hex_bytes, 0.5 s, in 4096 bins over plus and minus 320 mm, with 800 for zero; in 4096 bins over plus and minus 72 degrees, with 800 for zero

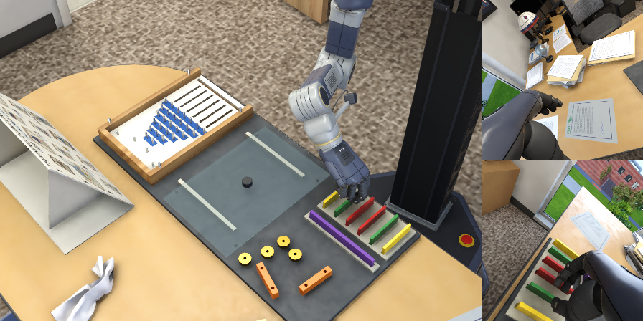R 197 1119 865, 2 100 -3, 68 -3 -74, 14, tips 15 32 124, 24 61 126, 6 61 125, -10 40 66, -22 39 60. L 497 776 638, 0 100 0, 58 0 82, 96, tips 15 12 123, 21 -106 124, 4 -106 125, -13 -107 122, -28 -104 102. Base. Camera 1189, -3 76 65, 100 4 0

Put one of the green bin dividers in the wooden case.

7FF7FD897800800800FC58008268008017CC8018007E4800800800800800800800800800800800800800000800800800800800800800800800800800800800800800800800800
